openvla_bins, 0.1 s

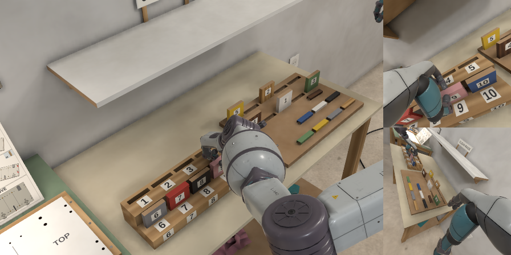R 787 -419 1573, 6 76 64, -99 -4 14, 119, tips 21 -14 152, 30 130 154, 6 130 155. L 83 119 1367, 6 74 66, 71 43 -55, 5, tips 24 -39 133, 27 -74 135, 9 -55 80. Base. Camera 1824, -7 -76 -64

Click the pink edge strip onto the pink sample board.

128 128 128 128 128 128 255 128 128 128 128 128 128 128 128 128 128 127 127 128 128 128 0 128 128 128 128 128 128 128 128 128 128 128 128
